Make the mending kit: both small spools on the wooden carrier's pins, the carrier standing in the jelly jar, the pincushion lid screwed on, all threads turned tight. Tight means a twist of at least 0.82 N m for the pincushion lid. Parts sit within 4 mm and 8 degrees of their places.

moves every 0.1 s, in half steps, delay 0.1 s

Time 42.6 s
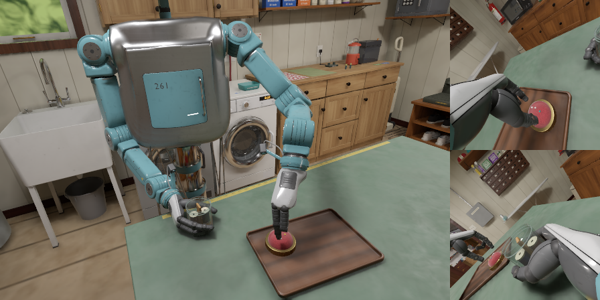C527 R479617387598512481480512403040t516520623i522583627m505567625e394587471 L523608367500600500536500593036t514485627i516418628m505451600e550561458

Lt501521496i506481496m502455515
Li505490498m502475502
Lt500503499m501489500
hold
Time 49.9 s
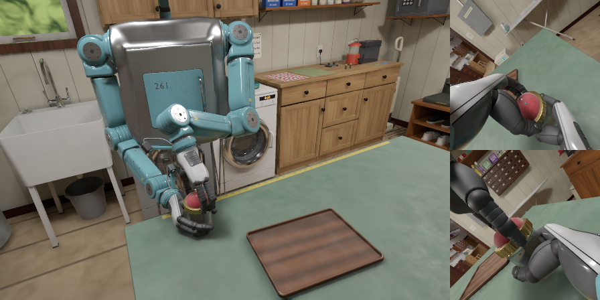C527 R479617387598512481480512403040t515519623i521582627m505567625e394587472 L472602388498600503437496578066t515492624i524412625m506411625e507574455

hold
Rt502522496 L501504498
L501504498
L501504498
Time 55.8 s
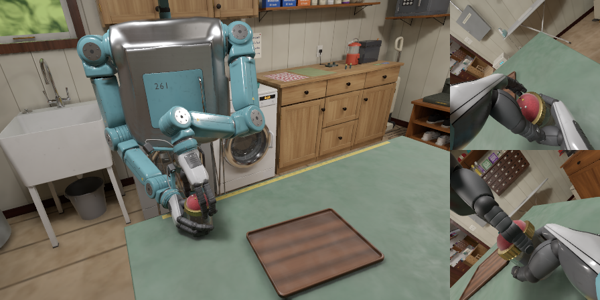C527 R479617387598512481480512403040t516519623i521582627m505567625e394587471 L472604388499600501439498579088t515505624i523402625m507401625e510573454

hold
Lt500498500i500502500m500502500
L500500500500500500500t500495500i500505500m500505500
L500500500t500495500i500505500
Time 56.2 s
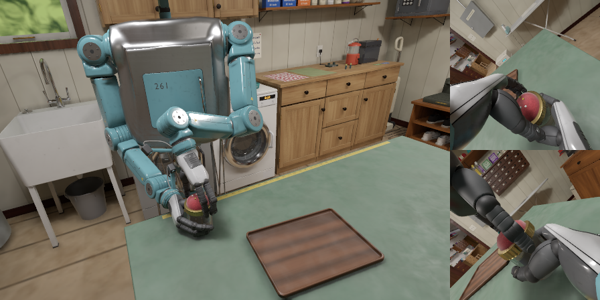C527 R479617387598512481480512403040t516519623i521582627m505567625e394587471 L472604388499600502437498578086t515503624i523403625m507402625e510573454

Lt500495500i500505500m500505500
Lt500495500i500505500m500505500
Lt500495500i500505500m500505500
Lt500495500i501500500m500505500
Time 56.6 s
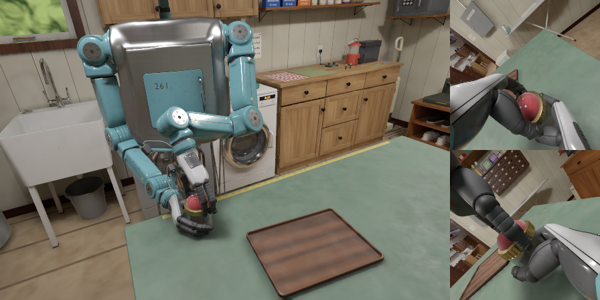C527 R479617387598512481480512403040t516519623i521582627m505567625e394587471 L472604388499600502437498578073t515497624i523410625m507409625e510573454

Lt500496500i500499500m499500500
Lt500495500i500504500m500502499
Lt500482499i499511500m500509499
Lt501470497i499517500m500517498
Lt502466495i499518500m500518498
L500500500500502500500t502465494i499520499m500519497
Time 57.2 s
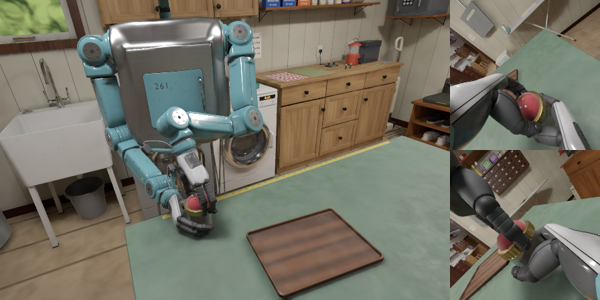C527 R479617387598512481480512403040t516519623i521582627m505567625e394587472 L472604388499600502437498578066t515493625i524411625m506411625e510573454

L500500500500520500500
L500500500500542500500
L501502498500570500500
L501502498499592502500e593488508
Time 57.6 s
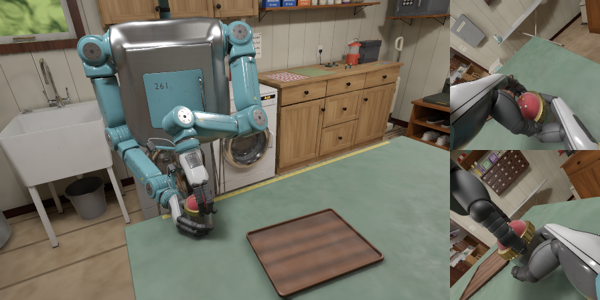C527 R479617387597512481480512403040t516519623i521582627m505567625e394587472 L472604388500600502455498589066t515492625i524412626m506411625e514574455

L501504498501604503500
L501504498501606503500
L501504498500606504500
L501506498500606504500
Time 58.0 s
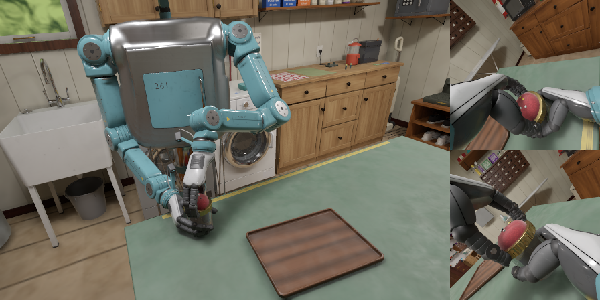C527 R479617387598512481480512403040t516519623i521582627m505567625e394587471 L472604388501600502529498596066t515493625i524412626m506412625e533570456

L501506498500604504500
L501506498501604503500
L502506496501606503500
L499506497501604503500
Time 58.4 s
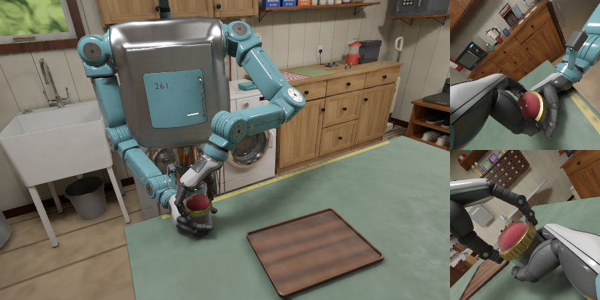C527 R479617387597512481480512403041t516519623i521582627m505567625e394587472 L472604388500600501587499549066t520493625i523412625m506413625e542559450

L499504502501588503500t494464493m501515497
Rt500523496m500482493 L498504504502568501500t489464493m502514498
L501502503502542501500t486465493
Rt500524495m500487495 Lt484465494
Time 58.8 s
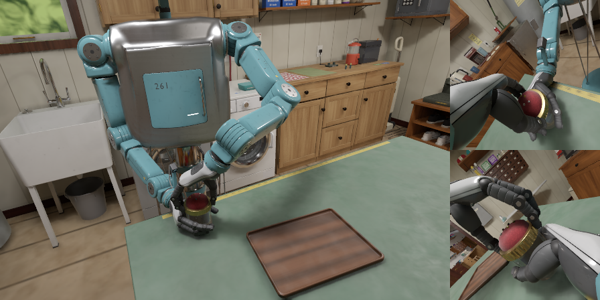C527 R479618387597513479478512403039t516519624i521583627m505563624e396587473 L472605387499600501600501497064t527492624i522411625m504414625e536554442

Lt483465493
Lt482465493i502522499
Rt500518497m500489496 Lt488471495i501517499m501512498
Rt500507499i500498500m500496499 Lt494489499i501507500m501505499
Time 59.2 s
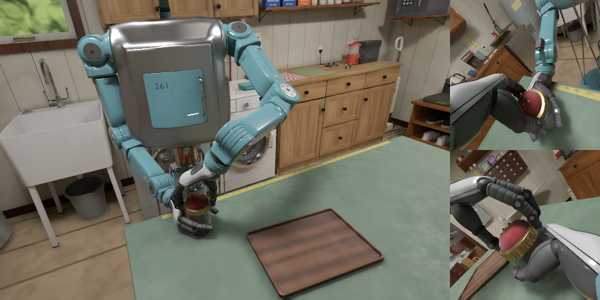C527 R479618387597513478477512403039t516519623i521583627m505563624e397587474 L472605387498600502600502495065t525491624i522410625m504414625e535553441

Rt500499500i500501500m500501500 L501504503501508498500t501500500i499500500m501500500
Rt500499500 L501502503t501502500i500499500m501499500
Ri500502500m500501500 Lt500502500i500499500m500499500
Rt500501500i500502500m500502500 Lt500502500i501499500m500498500
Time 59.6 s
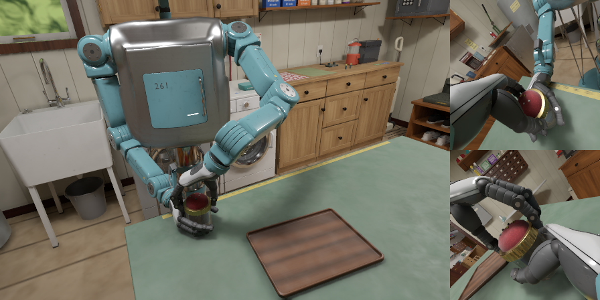C527 R479618387597513480478512403045t515515623i521585627m505565624e396587473 L472605387499600502600502493069t527494624i521408625m504412625e534553440

Rt500497500i500506500m500506500 Lt499505500i501496500m501496500
Rt500489501i500515500m500514501 Lt494511500i502489500m502489500
Rt500481501i499518498m500528501 Lt492512500i502491500m503485500
Rt500476499m500524502 Lt492508500i501497500m502492500
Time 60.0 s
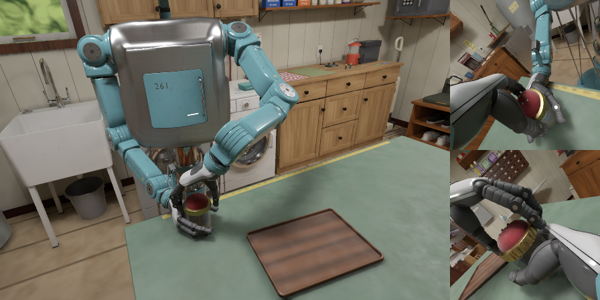C527 R479618387597513481480513403064t515507624i522597626m505576625e394587472 L472605387499600502600501492086t523502624i522398625m505403625e534553440

Rt500486499m500521500 Lt495503500i501500500m501499500
Rt500493498 Lt497500500i501501500m500503500
Li501502500
Rt500501500 Lt499500500i500502500
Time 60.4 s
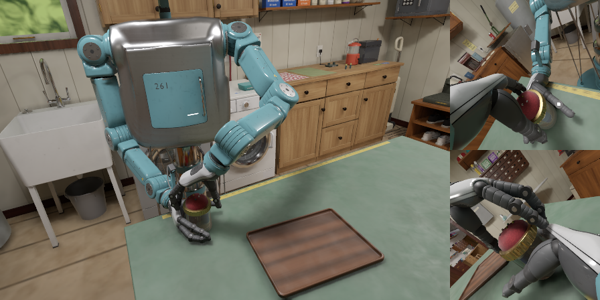C527 R479618387597512481480512403096t515489623i521605624m504602626e394587472 L472605387499600502600501491094t516507624i524398625m507399625e534553440

Rt500502501 L500498500t499500500
Rt500503501 L500480500
L502458501
Ri500499501 L506440510496500503500
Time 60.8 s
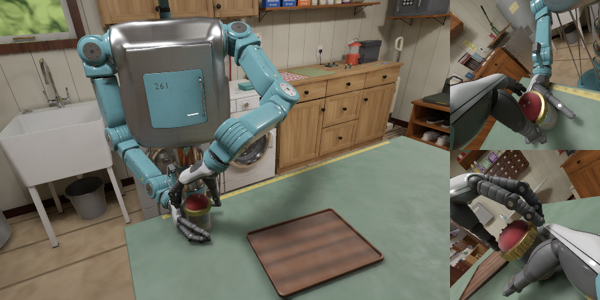C527 R479618387598512482480513403096t515491624i521605624m504602625e394587471 L472602387499600502600501492093t516507624i524400625m507400625e535552440

Ri500498501 L513434523491500504500
Ri500497501 L527442539484500510500
Ri500497501 L536456553478500516500
Ri501498501 L540464562475500518500
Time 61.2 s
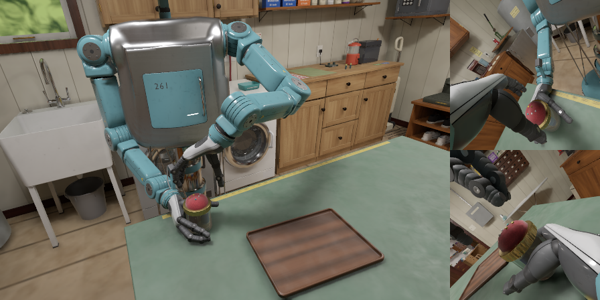C527 R479618387598512482480513403096t515492624i521603625m504602625e394587471 L476589393494600493599505491093t515507624i524399625m507400625e544550444

L540466562476500516500
L533472553479502514500
L524480540485502512500
L515488524492500507500
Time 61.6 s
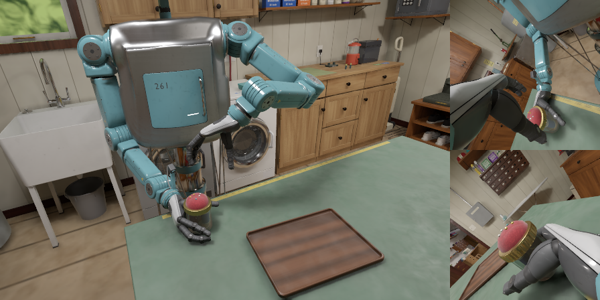C527 R479618387598512482480513403095t515491624i521601626m504602625e394587471 L483582405483595475598515489093t515507624i524399625m507400625e560552461

R497500501
R475500505i500501499
R445500510
R422500515 L499500502
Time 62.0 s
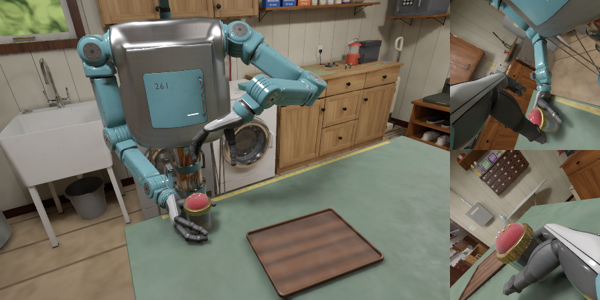C527 R475618388597512482480513403094t515491624i521599626m504602625e392587472 L484581406481594473598516489093t515507624i524399625m507400625e564551465

R411498519
R408484517
R408468517
R420462514
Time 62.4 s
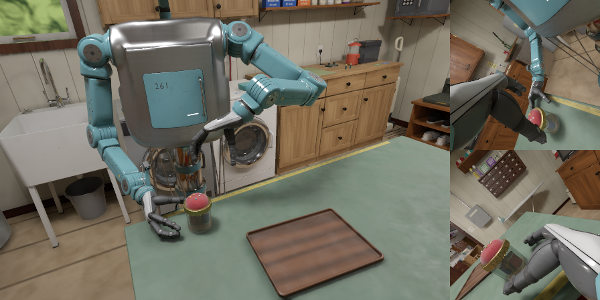C527 R456615391597513481480513403094t515491624i521598627m504602625e375586476 L484581407481595473598516489093t515507624i524399625m507400625e564551465

R438464510
R465476506
R487492502
hold
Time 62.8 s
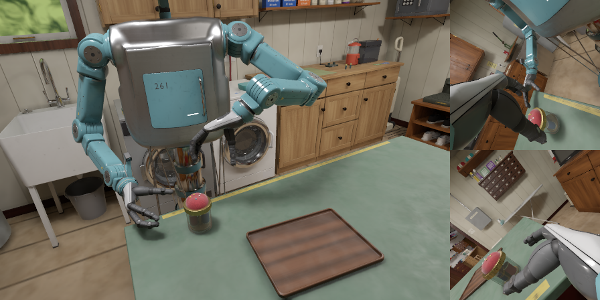C527 R445609394597513482480513403094t515491624i521598627m504602625e360582480 L484581407481595473598516489093t515507624i524399625m507400625e564551465

R500500500
hold
hold
hold
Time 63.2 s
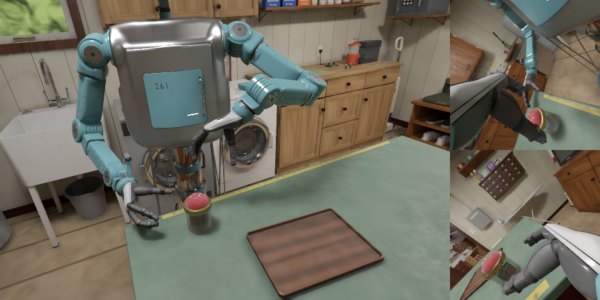C527 R445609394598512482480513403094t515491624i521598627m504602625e360582480 L484581407481595473598516489093t515507624i524399625m507400625e564551465

hold
hold
hold
hold
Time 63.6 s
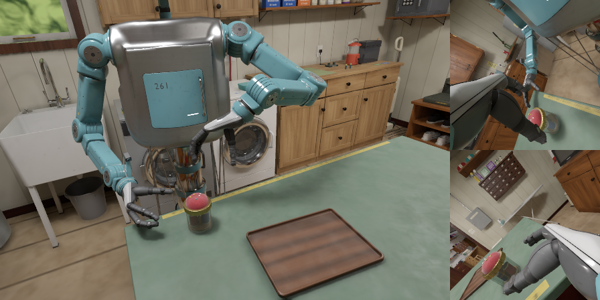C527 R445609394598512482480513403094t515491624i521598627m504602625e360582480 L484581407481595473598516489093t515507624i524399625m507400625e564551465

done
